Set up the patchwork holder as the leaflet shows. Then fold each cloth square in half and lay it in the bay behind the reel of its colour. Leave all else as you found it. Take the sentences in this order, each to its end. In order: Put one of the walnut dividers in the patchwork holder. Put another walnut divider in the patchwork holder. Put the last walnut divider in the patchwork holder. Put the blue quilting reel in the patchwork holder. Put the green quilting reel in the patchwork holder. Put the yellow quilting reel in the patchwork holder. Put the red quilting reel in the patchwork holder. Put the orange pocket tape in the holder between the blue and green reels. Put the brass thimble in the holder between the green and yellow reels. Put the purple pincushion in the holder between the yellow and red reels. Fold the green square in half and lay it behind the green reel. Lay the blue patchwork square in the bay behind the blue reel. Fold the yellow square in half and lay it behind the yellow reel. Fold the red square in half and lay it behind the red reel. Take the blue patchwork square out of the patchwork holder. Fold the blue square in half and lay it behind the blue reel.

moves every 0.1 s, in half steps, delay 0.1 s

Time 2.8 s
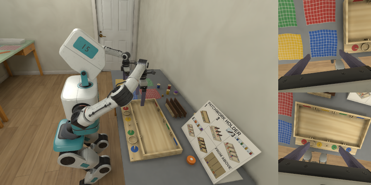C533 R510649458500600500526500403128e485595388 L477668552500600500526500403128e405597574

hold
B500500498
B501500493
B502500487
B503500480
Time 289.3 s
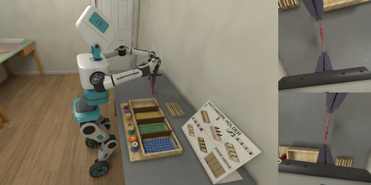C533 R541671548500600500599500511002e514600478 L537671585500600500401500489002e463603599

R460490485500526500500 L497490488500526500500
R460492485498528501500 L496492486500528500500
R461492487499528503500 L495492485500528500500
R461492487501528502500e498476481 L495492485500526500500
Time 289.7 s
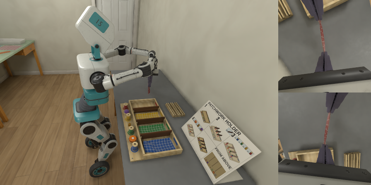C533 R534669545500600500600500493002e515597473 L536669583500600500400500507002e463603599

R459492488500526500500e496474482 L497492484500526500500
R460492489498526501500 L496492482498528501500
R463492490499528503500 L496492482500528500500
R463490490500528500500 L495492480500528500500
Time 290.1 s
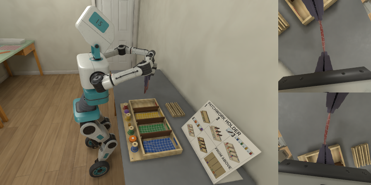C533 R525668543500600500596500473002e514593469 L535667579500600500404500527002e463602599

R461490491500528500500 L495490480500528500500
R461492491500528500500 L495492478500526500500
R462492493501526502500 L495492478500526500500e498486495
R463492495499526503500 L493492479500528500500e498488496
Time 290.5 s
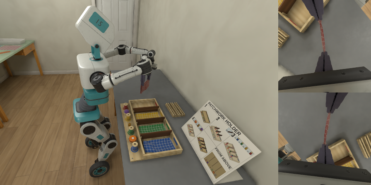C533 R516666541501600500588500453002e514589467 L534666574500600500411500547002e463601598

R463492497498528501500 L492490477500528500500
R463492497500528500500e488476499 L492492477498526501500
R465492496500526500500 L493492475500526500500
R468492497500524500500 L494492476500524500500
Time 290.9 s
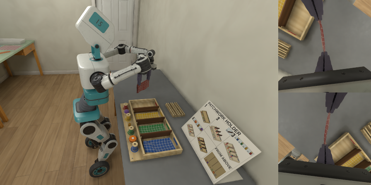C533 R508664540500600500577500436002e512585466 L532664569500600500423500564002e463599597

R473494499501520502500 L495494478500522500500
R479496498501516502500 L495496485500516500500
R487496499500512500500 L498496490500510500500
hold
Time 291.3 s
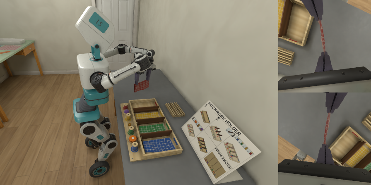C533 R503663540500600500567500425002e510582466 L531663565500600500433500574002e463599596

L499500498500502500500
R500500500 L500500500
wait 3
B500500499
B500500492
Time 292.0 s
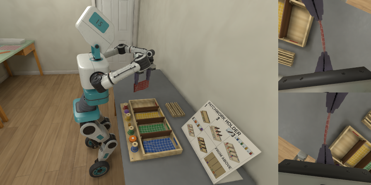C533 R502662540500600500566500425002e510582466 L531662565500600500434500576002e463599596

B500500479
R501500497 B500500464
L501500497 B500500451
L501500497 B500500441
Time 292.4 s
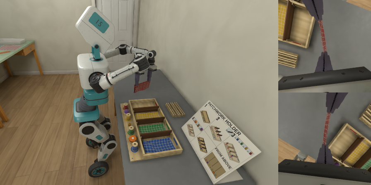C533 R505662532500600500560500420002e505582456 L535662555500600500441500580002e472599590

R499500498 L501500497 B500500434
B500500430
B500500430
B500500432
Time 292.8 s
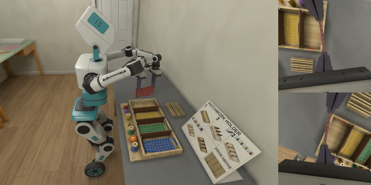C533 R509662514500600500545500410002e497582441 L542662531499600500456500590002e485599578

B500500438
B500500448
L501500502 B500500460
B500500473
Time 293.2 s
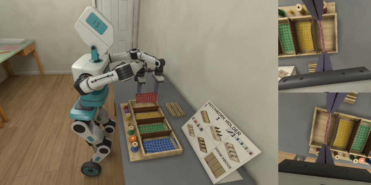C533 R509662495500600500527500404002e483582425 L545662504500600501474499596002e497599562

B500500487
R499500503 L500500504
hold
hold
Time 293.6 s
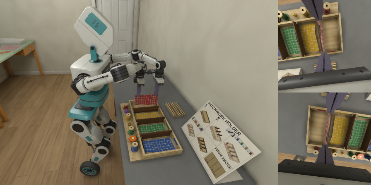C533 R508662490500600500522500402002e479582422 L544662498500600500479500598002e500599559

hold
hold
hold
hold
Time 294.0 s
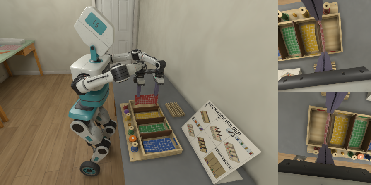C533 R508662490500600500522500402002e479582422 L544662498500600500479500598002e500599559

R500500500
hold
hold
hold
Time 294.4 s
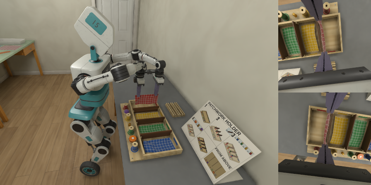C533 R508662490500600500522500402002e479582422 L544662498500600500479500598002e500599559

hold
hold
hold
hold
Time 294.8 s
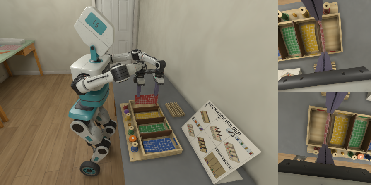C533 R508662490500600500522500402002e479582422 L544662498500600500479500598002e500599558

hold
hold
hold
hold
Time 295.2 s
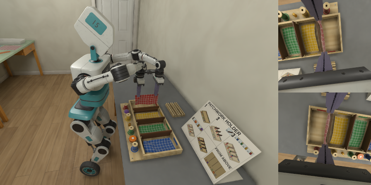C533 R508662490500600500522500402002e479582422 L544662498500600500479500598002e500599558

hold
hold
hold
R499506498 L499506498
R500512496 L500512496499500498500
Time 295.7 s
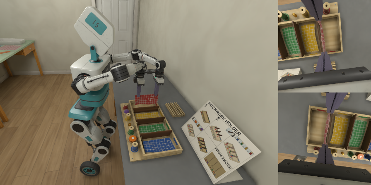C533 R508662490500600500522500402002e479582422 L544662498500600500479500598002e500599558

R499520494 L502520495
R499524494 L502524495
R500528496 L500530496
R501532497 L500532496
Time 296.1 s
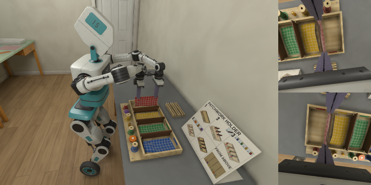C533 R508668489500600500522500402002e480584421 L544668497500600500478500598002e501601558

R501534497 L501532497500500500500
R499532498 L501532497
R499532498 L501532497
R500532500 L500532500
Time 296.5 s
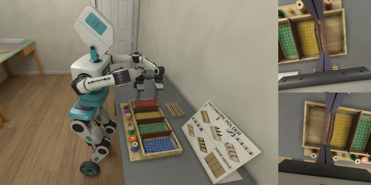C533 R508674488500600500522500402002e481587421 L545674496500600500478500598002e501604558

R500530504498500501500e506504513 L500530504497500499500
R496524511496500500500e506500524 L499524512495500498500
R495518518495500498500 L496520520495500498500e500500535
R494516525493500499500 L495516524493500499500
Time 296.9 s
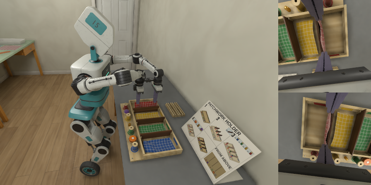C533 R508681491501600497522497402002e484589425 L544681499501600497478503598002e502607563

R494514527493500499500 L494512527493500499500
R494514527495500498500 L493514529494500501500
R494514525495500498500 L494514527496500500500
R494514525495500498500 L495514524495500498500
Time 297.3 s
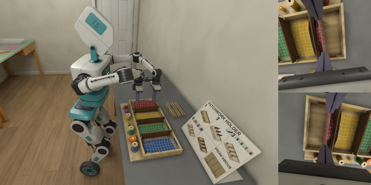C533 R506684496502600492522492403002e486590434 L543684505502600492478508597002e502609573

R493514523495500498500 L495514522495500498500
R496514520495502498500 L496514520495500498500
R498510514 L497510512496500500500
R498508510498500501500 L498508510
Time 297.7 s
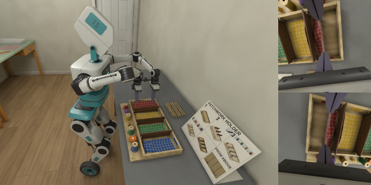C533 R505687501503599489521488403002e487591441 L542687509503599488478512597002e501610580

hold
hold
hold
hold
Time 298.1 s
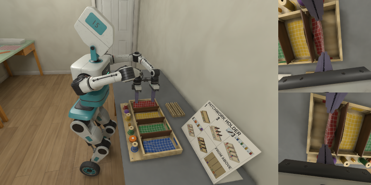C533 R505687501502599488521488403002e487592442 L542687509502599488478512597002e501611580

hold
hold
R497504503 L499504503
R497508508 L499508507499500498500
R497512512497500499500 L497512512497500499500
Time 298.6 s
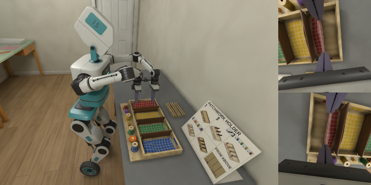C533 R505688502502599488521488403002e487592442 L542688510503599488478512597002e501611580

R498514514 L498514514
R496518515 L497516517
R496518515 L497518517
R497520517 L497522517497500499500
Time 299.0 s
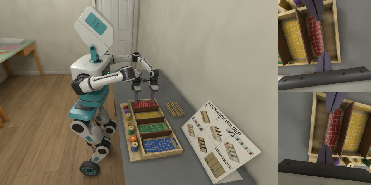C533 R504691505503599487521487403002e488594446 L541691513503599487478513597002e500612584

R496522515498500501500e502508523 L498522514e496504515
R497522512 L498522514
R496522511 L499522512
R498522510 L498524510
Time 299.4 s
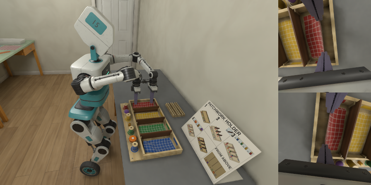C533 R504696508503599486521486403002e488596450 L540696516503599486478514597002e499614587

R497518508 L499520507
R498514505 L498514505
R499510503 L500508504
L501504502
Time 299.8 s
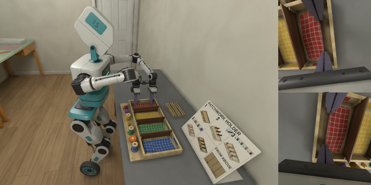C533 R503700510503599486521486403002e489599453 L540700517503599486478514597002e499616589

R500502500
hold
hold
R500500500500500500513 L500500500500500500513
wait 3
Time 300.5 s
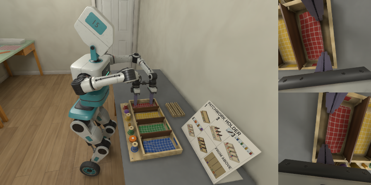C533 R503700510503599487521486403002e489599453 L540700518503599486478514597010e499616589

hold
hold
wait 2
R500492500 L500492500
R500482500 L500482500
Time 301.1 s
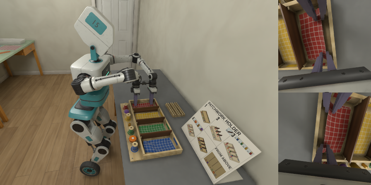C533 R503700510503599487521486403015e489599453 L540700518503599486478514597015e499616589

R500470500502500499500 L500470500503500501500
R500464500 L500464500
R501460497504500500500 L501460497504500500500
R501458497508500503500 L501458497507500501500
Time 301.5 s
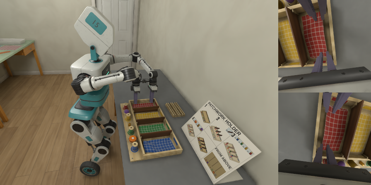C533 R503694510503599487521487403015e488596451 L540694518503599487478513597015e498614589

R500456496508500503500e494474472 L500456496508500503500e501470478
R500458496507500501500 L500458496508500503500
R501460497507500501500 L501462497507500501500
R500468496505500502500 L500466496505500502500
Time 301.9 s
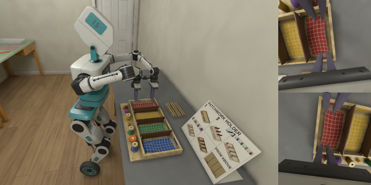C533 R504685509502600493522493403015e487591445 L540685517502600493478507597015e499608585

R501476497503500503500 L501474497505500502500
R501484497503500501500 L501484497
R500492500 L499492498
L500498500
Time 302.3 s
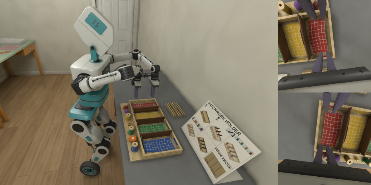C533 R504679508501600497522497402015e486589440 L540679516501600496478504598015e499605582

R500500500
hold
R500496500500500500518 L501498502500500500515
R498480496 L498484510
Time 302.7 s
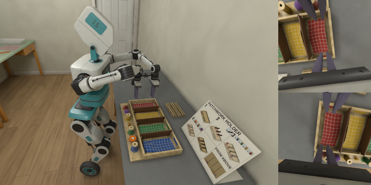C533 R504679508501600497522497402015e486589440 L540679516501600496478504598015e499605582

R499462492500500500540 L494468520500500500539
R498448486500500500540 L489454529
R496442477500498500540e482470475 L486448537500498500540e484470533
R498448461500496500533e481472462 L482452543502496499533e478470538
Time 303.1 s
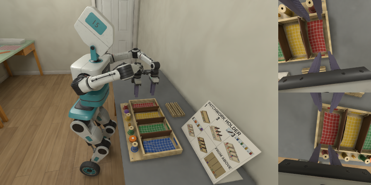C533 R503671506501600497522497402043e484586438 L539672520501600496478504598040e498602586

R497458449501494502528e482480449 L474458549503492501522e474478545
R497468435501492502500 L467468554501486502500e471484552
R497478425500490500512 L461478559501480502508
R497482420500490500500 L455484562501478502500
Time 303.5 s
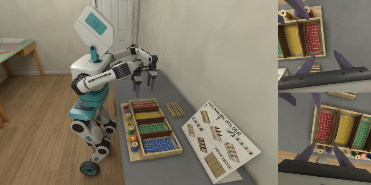C533 R503662495501600498526498403083e480581426 L534663531501600497472504596081e492597596

R497484420501490502508 L455486562501478502508
R497482420499490503500 L456488563503478501500
R497482420498492501507e464502435 L454488564503478503507
R497482420500492500500e460502435 L453488562502478504500
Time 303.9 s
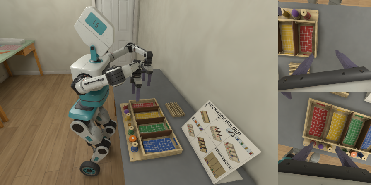C533 R502658478501600499533499406098e474582409 L524660545502600497456503590097e483597610

R497484420501490502507e461510437 L453488562501478502508
R499484419499490503500e460514439 L453488562503478501500
R499482419498490501508e458514444 L453488562503478501508
R497482420500490500500e454516446 L453488562502478504500
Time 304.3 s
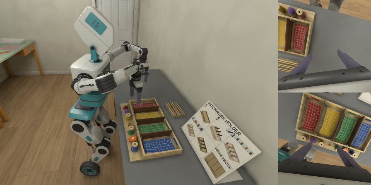C533 R501654460500600500540500408112e464584395 L514657559502600499441502581112e472598622

R496484423500490500505e454518451 L455488562502478504506
R499484428500492500500 L459490556501480502500
R499486439498494501503 L465490549501482502500
R499490454498494501500 L473492538503486501500
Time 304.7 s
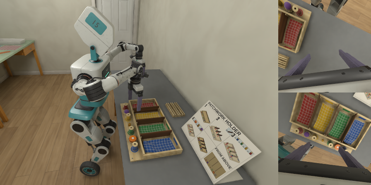C533 R500650443500600501547500412125e454588384 L505655572501600499429501570126e459603631

R500494470 L483496525503492501500
R499496483500498500500 L492498512
hold
L500500500
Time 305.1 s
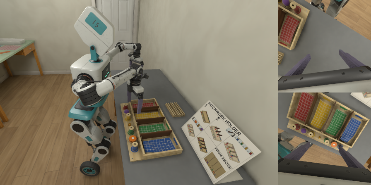C533 R500648436500600501550500413128e450590380 L500653578500600500424500565126e454605634

hold
hold
L500500500500498500500
B500500498
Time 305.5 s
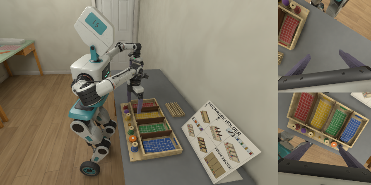C533 R500648436500600500550500413128e450590380 L500653578500600500424500565126e454605634

B500500493
B500500485
B500500477
L501500497 B500500469
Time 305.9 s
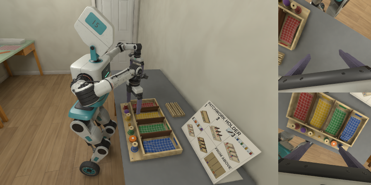C533 R498648433500600500547500412128e445590378 L503653575500600500426500567126e459605632

R499500498 B500500462
B500500455
L500500500500502500500 B500500449
B500500442
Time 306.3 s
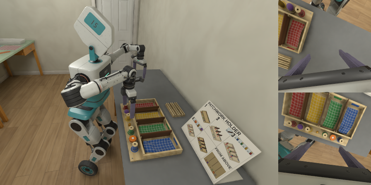C533 R490648424500600500537500407128e432591375 L510653565500600500433500574126e471605626

B500500437
B500500432
L499500498 B500500428
B500500425
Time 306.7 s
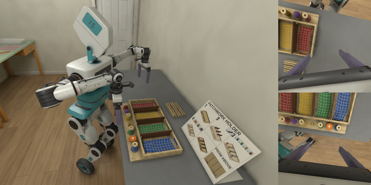C533 R470648408500600500516500401128e400591373 L520654541500600500451500587126e499605607

R499500498 B500500422
B500500420
B500500419
B500500418
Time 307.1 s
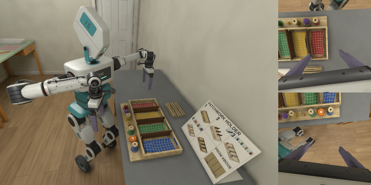C533 R445648395501600500492500400128e368591379 L526654512500600500474500597126e522605581

B500500419
B500500420
B500500422
B500500424
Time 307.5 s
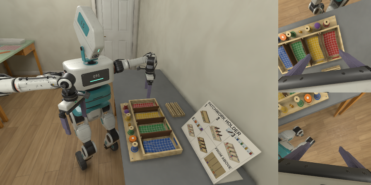C533 R420648390501600500471500404128e345591388 L525654486500600500496500600126e534605559

B500500428
B500500432
R501500502 B500500437
B500500442
